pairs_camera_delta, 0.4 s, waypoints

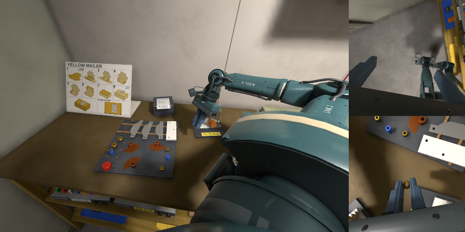R 97 37 595, -33 86 40, -52 -51 69, 13. L -559 202 -36, 0 80 60, 67 -45 59, 110. Base. Head -48 37. Camera 499, 0 -80 -60

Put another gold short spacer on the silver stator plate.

R: position x=+117 y=-87 z=+64 rotation rx=-0.3 ry=+21.1 rz=+16.0 grip=-6 | L: position x=+0 y=+0 z=+0 | base forward=+0 left=+0 turn_left=+0.0
